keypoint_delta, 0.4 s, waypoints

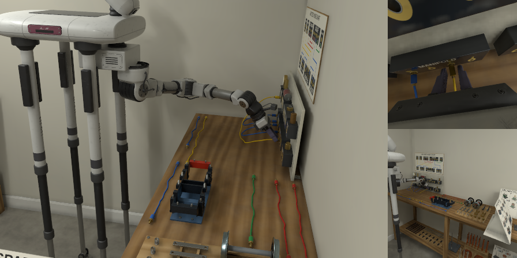R 401 646 1548, 64 76 -11, -17 1 -99, 25. Base. Camera 717, 1 37 93, 100 -4 0

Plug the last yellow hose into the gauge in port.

R463463517497502513504502512 B500500500
